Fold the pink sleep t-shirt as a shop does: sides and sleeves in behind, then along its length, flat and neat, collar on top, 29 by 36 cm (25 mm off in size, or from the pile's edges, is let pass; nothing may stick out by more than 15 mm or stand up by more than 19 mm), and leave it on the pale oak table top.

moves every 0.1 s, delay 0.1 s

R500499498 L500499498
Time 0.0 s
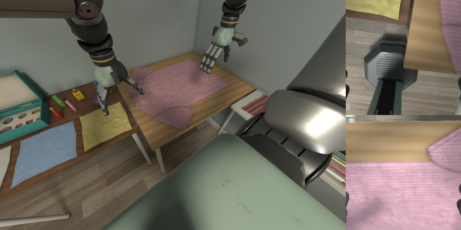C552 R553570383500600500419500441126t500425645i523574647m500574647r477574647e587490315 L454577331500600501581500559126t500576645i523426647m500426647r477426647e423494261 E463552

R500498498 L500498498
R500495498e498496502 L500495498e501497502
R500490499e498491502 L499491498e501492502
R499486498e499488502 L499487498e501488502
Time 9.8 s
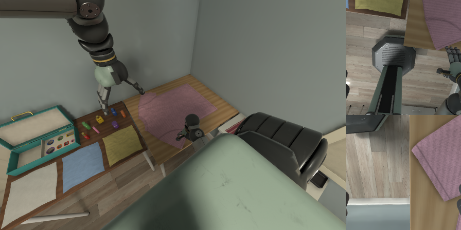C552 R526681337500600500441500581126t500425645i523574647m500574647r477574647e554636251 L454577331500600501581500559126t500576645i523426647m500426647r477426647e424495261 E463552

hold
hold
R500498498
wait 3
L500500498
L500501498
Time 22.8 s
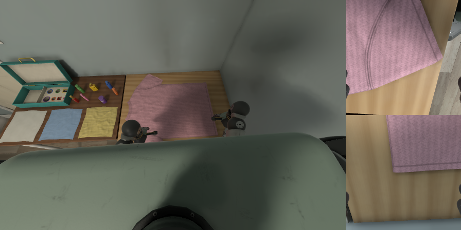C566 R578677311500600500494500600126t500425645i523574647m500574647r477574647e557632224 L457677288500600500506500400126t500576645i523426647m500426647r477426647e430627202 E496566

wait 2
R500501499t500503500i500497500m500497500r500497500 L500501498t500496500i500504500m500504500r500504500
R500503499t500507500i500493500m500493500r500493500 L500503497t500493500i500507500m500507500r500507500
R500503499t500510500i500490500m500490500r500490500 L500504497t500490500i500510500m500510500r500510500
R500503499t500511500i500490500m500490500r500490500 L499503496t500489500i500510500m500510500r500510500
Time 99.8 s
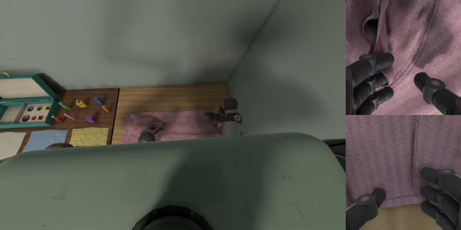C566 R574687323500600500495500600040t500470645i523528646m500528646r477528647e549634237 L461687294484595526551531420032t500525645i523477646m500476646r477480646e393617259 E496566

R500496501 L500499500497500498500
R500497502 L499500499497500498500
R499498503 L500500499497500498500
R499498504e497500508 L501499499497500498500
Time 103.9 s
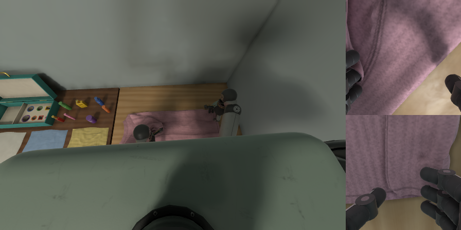C566 R572682332500600500494500600040t500470645i523528646m500528646r477528647e549634247 L467688285502600497550496414100t500560645i523442647m500442647r477442646e411629228 E496566

L502501497499500499500
L500498498500500500500
L499495499501500501500
L499493501502500502500
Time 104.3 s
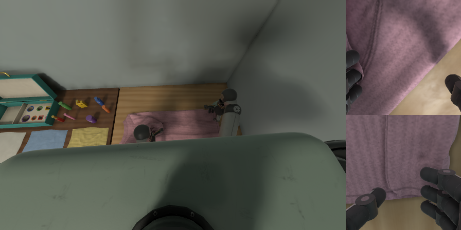C566 R572682332500600500494500600040t500470645i523528646m500528646r477528647e549634247 L467687284502600496550496414100t500560645i523442647m500442647r477442646e411629227 E496566

L499492502503500502500
L498491502503500501500
L499491501503500501500
L499493500503500501500
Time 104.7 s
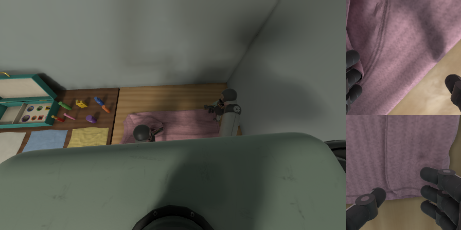C566 R572682332500600500494500600040t500470645i523528646m500528646r477528647e549634247 L467684285500600500551500414100t500560645i523442647m500442647r477442646e406627231 E496566

L499494500502500501500
L500496500501500501500
hold
hold
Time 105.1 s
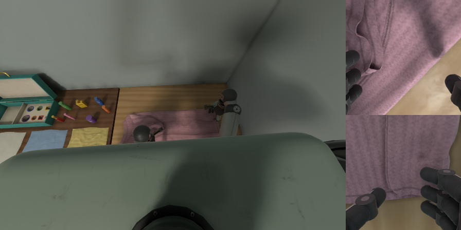C566 R572682332500600500494500600040t500470645i523528646m500528646r477528647e549634247 L466682286498600503550504414100t500560645i523442647m500442647r477442646e402626235 E496566

hold
hold
hold
L496498501501502500500t500497500i500502500m500502500r500502500
L491497502502504501500t500493500i500505500m500505500r500506500
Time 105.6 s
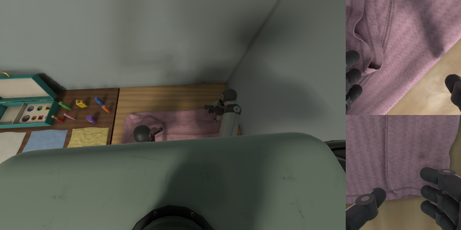C566 R572682332500600500494500600040t500470645i523528646m500528646r477528647e549634247 L466682286498600504549504413099t500559645i523442647m500442647r477442646e402625234 E496566

L489496503503506502500t500490500i500509500m500509500r500509500
L488496503503507502500t500489500i500511500m500511500r500511500
L487497504503507501500i500512500m500511500r500512500
L486497504503507501500t500494500i500512500m500511500r500512500
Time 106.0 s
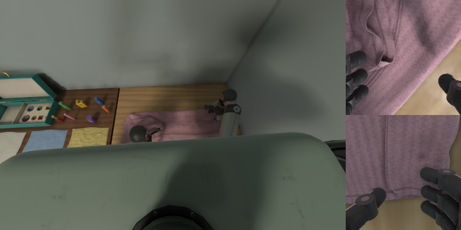C566 R572682332500600500494500600040t500470645i523528646m500528646r477528647e549634247 L461681288496600507542508409081t500550645i523452646m500452647r477452646e398624234 E496566

L485497504503508501500t500495500i500512500m500512500r500512500
L484498504503509501500t500494500i500512500m500512500r500512500
L483499504503509501500t500493500i500512500m500512500r500511500
L483499505502509501500t500492500i500505500m500505500r500505500
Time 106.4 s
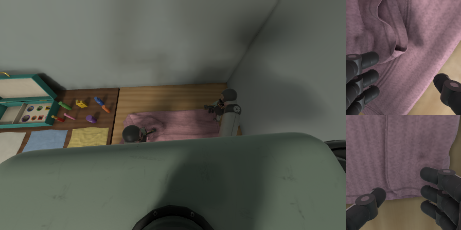C566 R572682332500600500494500600040t500470645i523528646m500528646r477528647e549634247 L453680290497599512528513405059t500544645i523467647m500466647r477467646e398623225 E496566

L483500505502509501500t500490500i500505500m500505500r500505500
L483501504502510501500t500489500m500503500
L482502504502510501500t500498500r500502500e535506467
L482503504502510501500t500490498i500507499m500507499r500507499e543507468
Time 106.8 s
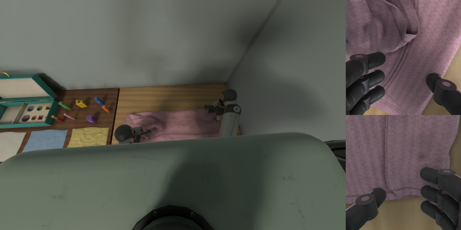C566 R572682332500600500494500600040t500470645i523528646m500528646r477528647e550634247 L447680293498599515516515402046t500535645i523471647m500471647r477471646e405624217 E496566

L483504503502510501500t500498500i500501500m500501500r500501500
L483504504501509501500t500498500m500501500
L483505504501509501500t500499500m500498500
L484505503501509501500t500498500i500498500
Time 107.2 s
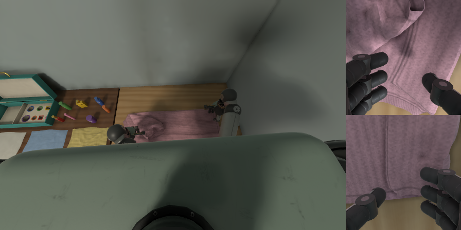C566 R572682332500600500494500600040t500470645i523528646m500528646r477528647e549634247 L439682295500599516502516401040t500532645i523473646m500473646r477473646e425627205 E496566

L486505502501508501500t500498500r500499500
L487505502501508501500
L488505501501507501500
L490505500500506501500
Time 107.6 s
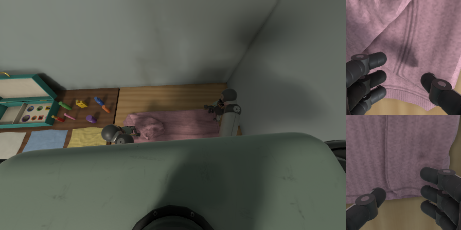C566 R572682332500600500494500600040t500470645i523528646m500528646r477528647e549634247 L433684296502598517489517402040t500530645i523472646m500472646r477472646e446628204 E496566

L494503500
hold
hold
hold
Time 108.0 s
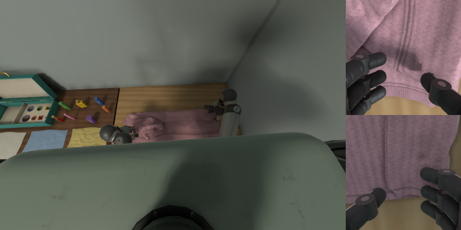C566 R572682332500600500494500600040t500470645i523528646m500528646r477528647e549634247 L431685296502599517485517403040t500530645i523472646m500472646r477472646e452629206 E496566

L500502499
L500504499
hold
L500501499
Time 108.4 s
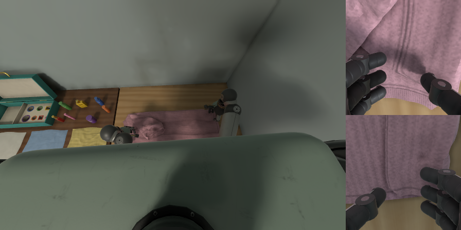C566 R572682332500600500494500600040t500470645i523528646m500528646r477528647e549634247 L431687296502599517485517403040t500530645i523472646m500472646r477472646e454628206 E496566

hold
hold
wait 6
L500500500
L502500503500501500500 B498501502
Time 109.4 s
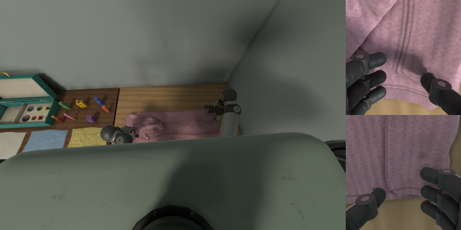C566 R572682332500600500494500600040t500470645i523528646m500528646r477528647e549634247 L431687296502599517485517403040t500530645i523472646m500472646r477472646e455628207 E496566

L504499506 B497502505
L505499507501501499500 B495502507
L507499510501502499500 B493503509
L510499513500503500500 B491504511
